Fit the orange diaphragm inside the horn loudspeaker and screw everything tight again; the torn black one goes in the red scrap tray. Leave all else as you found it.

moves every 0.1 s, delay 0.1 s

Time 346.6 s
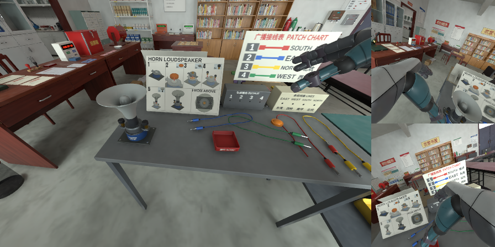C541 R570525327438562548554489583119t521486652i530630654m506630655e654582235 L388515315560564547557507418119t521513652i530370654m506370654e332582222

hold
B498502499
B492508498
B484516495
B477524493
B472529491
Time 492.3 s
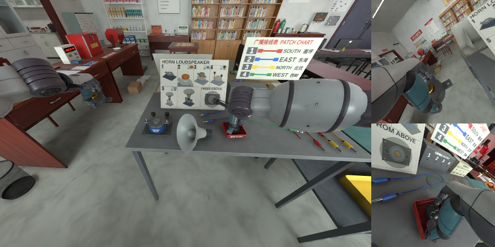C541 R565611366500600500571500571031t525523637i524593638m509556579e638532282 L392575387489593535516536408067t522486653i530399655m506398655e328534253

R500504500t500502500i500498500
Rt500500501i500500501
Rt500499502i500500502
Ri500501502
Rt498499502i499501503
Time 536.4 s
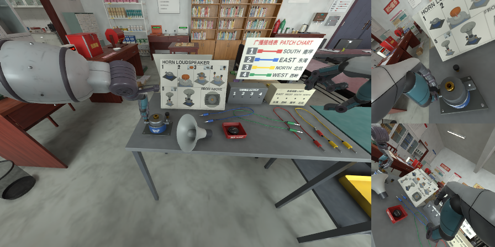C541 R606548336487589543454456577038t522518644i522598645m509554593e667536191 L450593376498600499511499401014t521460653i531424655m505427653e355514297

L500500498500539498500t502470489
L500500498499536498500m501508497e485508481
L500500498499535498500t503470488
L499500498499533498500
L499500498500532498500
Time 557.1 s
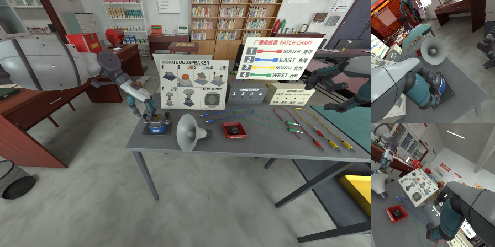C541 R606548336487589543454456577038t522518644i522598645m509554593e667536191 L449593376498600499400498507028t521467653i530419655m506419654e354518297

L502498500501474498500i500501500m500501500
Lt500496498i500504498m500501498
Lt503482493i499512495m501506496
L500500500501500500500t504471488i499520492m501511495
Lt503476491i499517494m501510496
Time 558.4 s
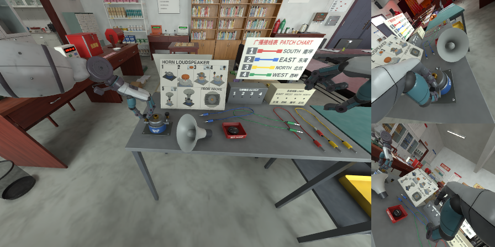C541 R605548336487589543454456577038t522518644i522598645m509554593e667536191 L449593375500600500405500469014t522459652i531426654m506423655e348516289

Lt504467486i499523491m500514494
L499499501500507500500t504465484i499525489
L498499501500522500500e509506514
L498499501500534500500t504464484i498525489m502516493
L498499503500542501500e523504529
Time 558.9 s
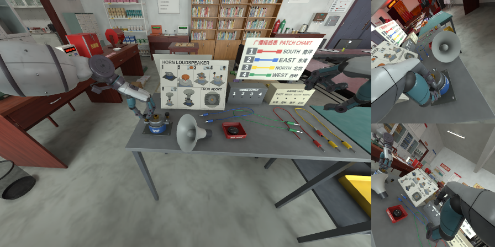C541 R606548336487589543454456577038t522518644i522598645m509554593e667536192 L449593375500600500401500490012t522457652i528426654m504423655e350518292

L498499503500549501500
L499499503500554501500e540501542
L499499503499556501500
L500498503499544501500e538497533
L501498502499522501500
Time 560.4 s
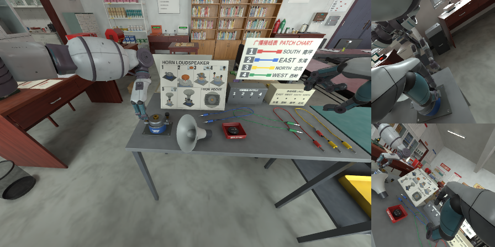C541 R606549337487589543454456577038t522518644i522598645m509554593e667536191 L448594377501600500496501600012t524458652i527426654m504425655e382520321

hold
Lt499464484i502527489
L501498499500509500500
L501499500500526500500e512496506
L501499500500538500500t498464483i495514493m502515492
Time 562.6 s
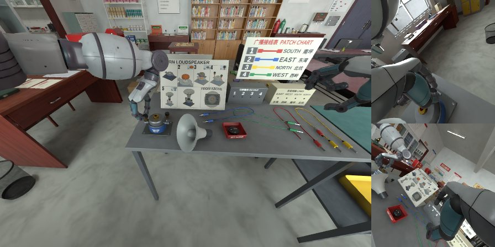C541 R606548336487589543454456577038t522518644i522598645m509554593e667536191 L448592377500600500557500582020t525463652i531426653m505418654e389516324

L500500500500488500500t498501501i499497501
L499501500500466500500t500499500m500501500e492507497
L499501499500450500500e484507492
L499501499500444500500
L498501498500444499500e468507481
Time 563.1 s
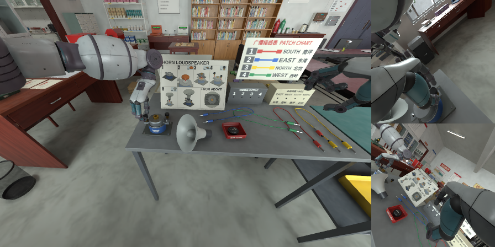C541 R606549336487589543454456577038t522518644i522598645m509554593e667536191 L448593377499600501518500598029t521467653i530417655m506417655e386518323

L499500498500444499500
L500499498500444499500t500497500i500503500m500504500e458502469
L501499499501443498500t500494500i500507500m500507500e455501464
L501500500501456498500t500491500i500510500m500510500
L500500500500478498500t500491500i500505500m500505500
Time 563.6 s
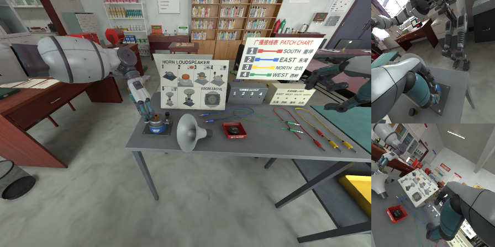C541 R606548336487589543454456577038t522518644i522598645m509554593e667536191 L449593376498600500424498565023t521464653i530420655m506421655e367520310

Lt500501500i500501500m500502499
Lt502487496i499509497m500506497
Lt503472489i499518493m500511495
L499501500501512499500t505462483i499525489m501515493e509497508
L499500501501534499500
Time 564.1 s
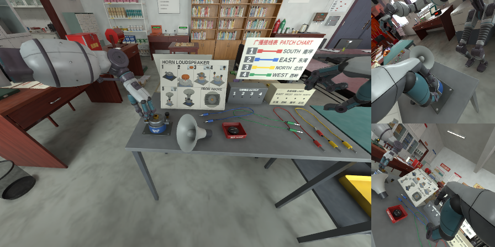C541 R605548336487589543454456577038t522518644i522598645m509554593e667536191 L448593376499600499413500550015t522460653i530425655m505423655e362521306

L500500502500550500500t503469488i499521492m501514495e538500532
L500500502499556501500t500472489i499520492m501512495e543496532
L500500501499544502500t497469487i498524490m501511495
L499500500500522502500t494467485i498527488m502511494
Lt492467485
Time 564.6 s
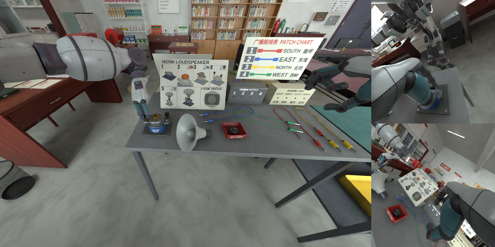C541 R605548336487589543455456577038t522518644i522598645m509554593e667536191 L448593376501600500472500596009t531456652i531425655m505428654e378519318

Lt491467485i499528488
Lt490467485
Lt495483494i500514495m501505497
Lt501500500i502500500m500501500
Li501499500m500501500
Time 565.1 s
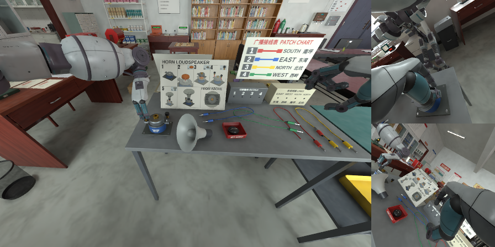C541 R605548336487589543454456577038t522518644i522598645m509554593e667536191 L448593376500600500477500597010t530456652i528425654m504427654e380519319

Lt501500500i500499500m500501500
Lt500500499m500500499
Lt500501500i501499500m500499500
Lt499505500i501495500m500495500
Lt494511501i500491500m501489500
Lt492509501i499493500m501489499
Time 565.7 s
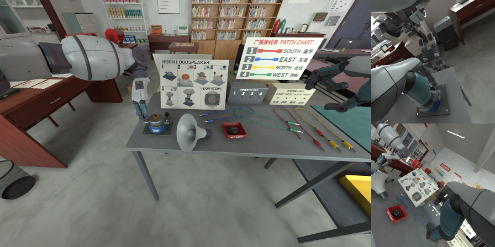C541 R605548336487589543454456577038t522518644i522598645m509554593e667536191 L448593376500600500478500598018t531460652i531420655m504422655e380519319

Lt493505501i499497500m502493500
Lt495502500m501499500
Lm501502501
L500498500m500502500
L500495500
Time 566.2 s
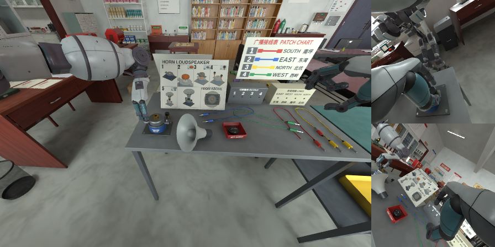C541 R605548336487589543454456577038t522518644i522598645m509554593e667536191 L448593376500600500478500597032t522468653i530415655m506415655e380519319

L500491500500494500500
L500487500500484500500e490494492
L503487503500476500500t499501500i500499500m500499500e489495492
L509490508500473500500e492497494
L519495517500471499500e498499498
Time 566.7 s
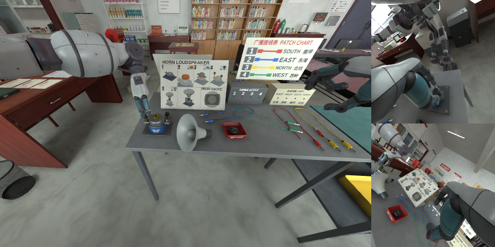C541 R606548336487589543454456577038t522518644i522598645m509554593e667536192 L449587378499600500454499589033t522468653i530415655m506415654e377518317

L530498528500467499500e507500505
L537503535500461500500e510501507
L540508538501456500500e508499505
L536514534501455499500e503499502
L528518526502456499500e495496496
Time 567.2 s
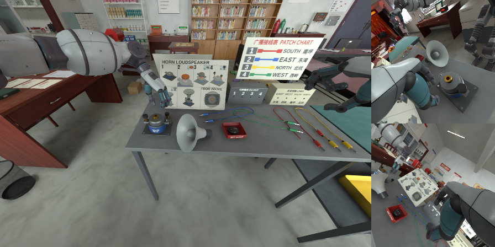C541 R605548336487589543454456577038t522518644i522598645m509554593e667536191 L467589393498600499408499538034t521469653i530415655m506415654e380517319

L517521515502460499500e487495490
L507520506503465498500e482492486
L501517501502472498500e481497486
L500510500502480499500e486500490
L499508499502488499500
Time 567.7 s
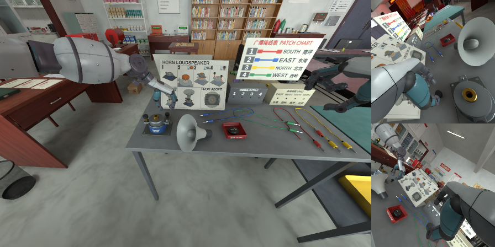C541 R606549336487589543454456577038t522518644i522598645m509554593e667536192 L473598399499600499403499476034t521469653i530415655m506415654e376514316

L500504500
hold
L500500500500500500500
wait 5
L500501500
hold
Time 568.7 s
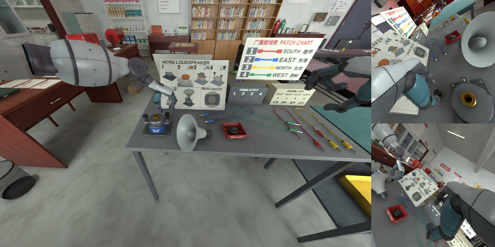C541 R606548336487589543454456577038t522518644i522598645m509554593e667536191 L473600399500600500405500469034t521469653i530415655m506415654e374514314

hold
hold
L501510501i500501500
L502518501t501492499i500506499m500502500
L502520501t500499500i500502500m500501500
L501514501t500495499i500504499m500502499
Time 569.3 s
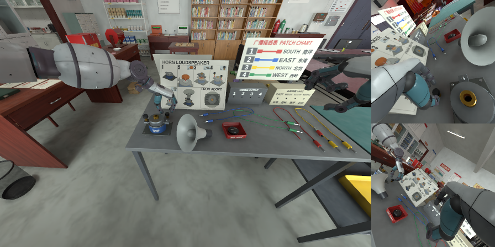C541 R606548336487589543454456577038t522518644i522598645m509554593e667536192 L473604399500600500405500469032t521468653i530416655m506415654e375517315

L500509499t501486496i500510497m500506498
Lt500499500i500502500m500501500
Lt501494499i500504499m500502500
Lt500507502i500496501m500499501
Lm500503501
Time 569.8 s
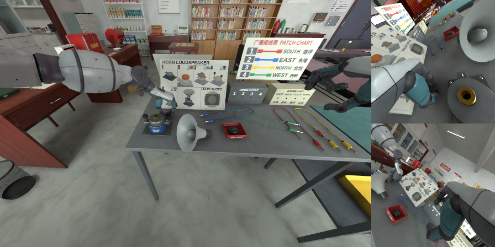C541 R606548336487589543454456577038t522518644i522598645m509554593e667536191 L474608399500600500405500469021t522462652i530421654m506419654e375519316

Lm500503501
Lm500504500
Lm500505500
Lm500505500
Lt501491498i500504499m500501499
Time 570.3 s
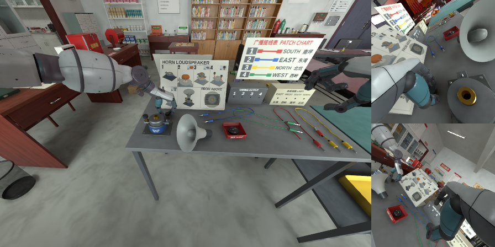C541 R606548336487589543454456577038t522518644i522598645m509554593e667536191 L474608399500600500405500469027t521467653i530417654m506423654e375519316

Lt502476493i499514496m500505497
Lt500497500i500502500m500501500
Lt499501500m500501500
Lt501486496i500509498m501506498
Lt503470489i499518493m501510495
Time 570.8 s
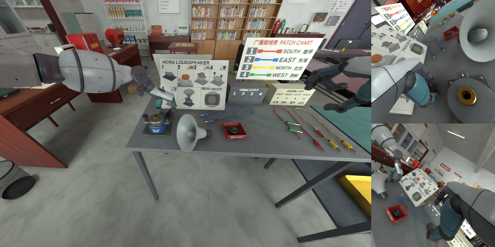C541 R606548336487589543454456577038t522518644i522598645m509554593e667536191 L474608399500600500405500469019t522462653i530420654m505425654e375519316

Lt502475492i499515495m501508496
Lt502476492i500516495m500510496
Lt502475491i500516495
hold
Lt502474490i499517494m501510496
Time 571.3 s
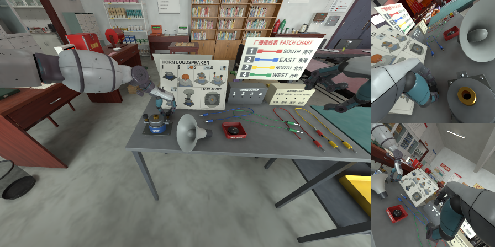C541 R606548336487589543454456577038t522518644i522598645m509554593e667536191 L474608399500600500405500469015t522459652i530422654m505426654e375519316

L500499501t502473490e503494501
L500495501t503472490i499518494e502493500
L500490500500498500500t503472489i499519493m501511495e500491498
L500487499500489500500t503471488e496487494
L500484500500479500500t503470488i499520493m501512495e495479491
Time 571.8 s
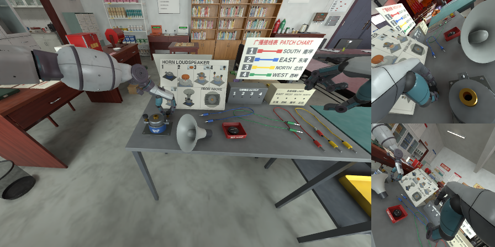C541 R605548336487589543454456577038t522518644i522598645m509554593e667536191 L474606399500600500405500468015t522459652i530422654m505426654e375516316

L500484499500476500500t503468487i500522492e498470490
L500485499500476501500t503466485i500523491m501513494
L501487499500476501500e513458494
L501487500501476500500e511466494
L500487500501476500500e506479495
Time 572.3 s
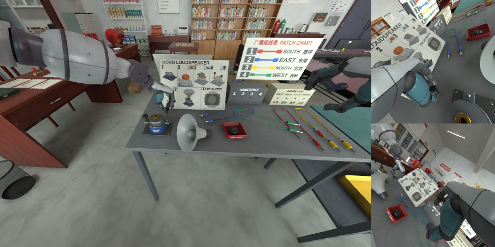C541 R606548336487589543454456577038t522518644i522598645m509554593e667536191 L474598399500600499427500432014t522458652i531422654m505426654e377500312

L500486500500476501500e501492497
L500487500500476501500e497502499
L500487500500475501500e496508501
L501486497500469501500e496518505
L502485493500461501500e502520510
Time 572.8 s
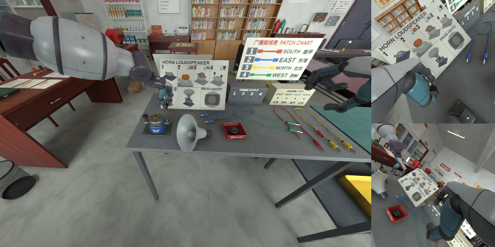C541 R606548336487589543454456577038t522518644i522598645m509554593e667536191 L474591399500600500464500407013t522458652i531422654m505426654e377496310

L502488486500456501500e512516515
L504493477500454501500e523506518
L505499470500453502500e533496520
L506501467500452502500e540491521
L506502467499453502500e542493521
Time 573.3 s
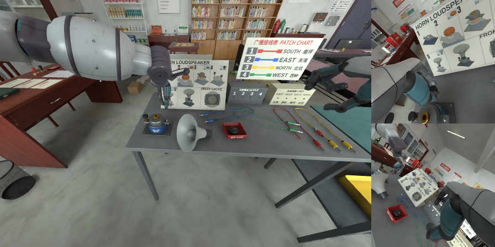C541 R606548336487589543454456577038t522518644i522598645m509554593e667536191 L475586390502600500541500409013t522458652i531422654m505426654e384502317

L505502470498457502500t505467486i498523491m501514494e538495518
L504502476498462502500e537493515
L502504485498464502500e534495513
L501505492498465502500e529503513
L501506497497467501500e523509512
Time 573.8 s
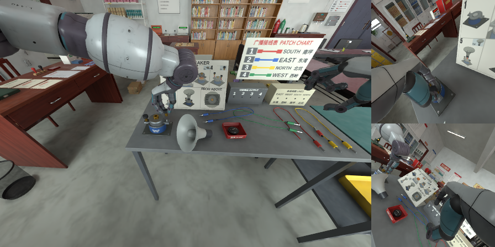C541 R605548336487589543454456577038t522518644i522598645m509554593e667536192 L477587377501600502593500464013t522458652i531422654m505427654e401498325

L501505499497472501500e519506509
L501504499498479501500e518497505
L500502499499486501500e514490501
hold
hold
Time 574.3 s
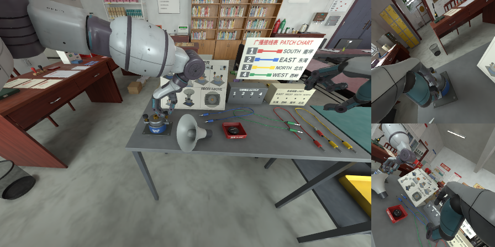C541 R605548336487589543454456577038t522518644i522598645m509554593e667536191 L477589376500600501600500509013t522458652i531422654m505427654e411499328

hold
L500501500
hold
hold
hold
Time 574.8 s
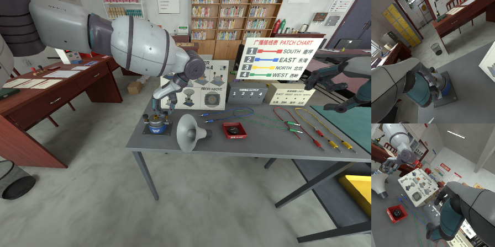C541 R606548336487589543454456577038t522518644i522598645m509554593e667536191 L477589376500600500600500510013t522458652i531422654m505427654e412498328

hold
L501501498
L501502497
L501504498
L500506499
L500508500
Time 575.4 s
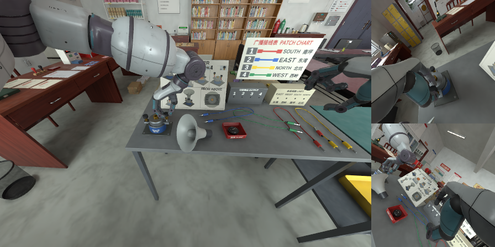C541 R606548336487589543454456577038t522518644i522598645m509554593e667536191 L477590375499600500600500509013t522458652i531422654m505427654e412499328

L500507500500500499500
L500504500
hold
hold
hold
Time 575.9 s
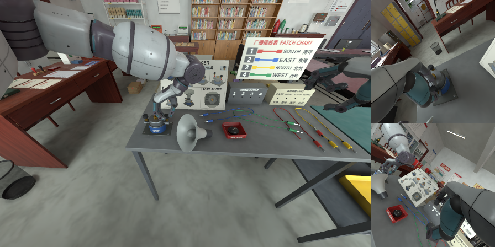C541 R606548336487589543454456577038t522518644i522598645m509554593e667536191 L477593375500600500600500509013t522459652i531423654m505428654e412500329

L500500501
L500501501
hold
hold
L500502501
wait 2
L500502500500522499500e492493495
L500502499500544499500
L499501499500553499500e468489484
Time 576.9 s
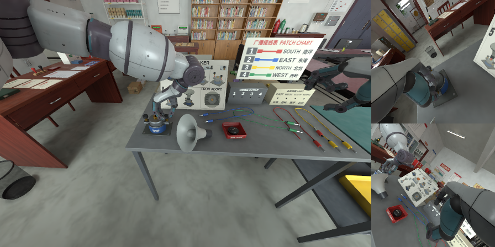C541 R605549336487589543454456577038t522518644i522598645m509554593e667536191 L477593375500600500599500488013t522459652i531423654m505428654e410499328

L499502499500554499500e454505483
L500502499500554499500e444517481
L499502499500554498500e438528477
L499501499500554498500
L498501499500553498500e445518468
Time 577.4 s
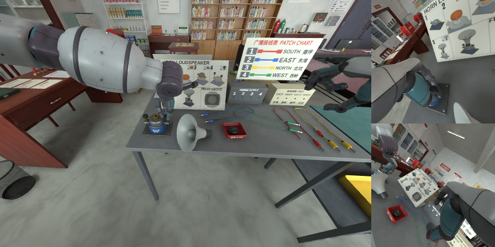C541 R606548336487589543454456577038t522518644i522598645m509554593e667536191 L477593374499600500544500410013t523459652i531423654m505428654e387503319

L499501499500550498500
L499501499500547498500e459512470
L499501499500543498500
L499501500499537498500
L499501500499534499500e484507487
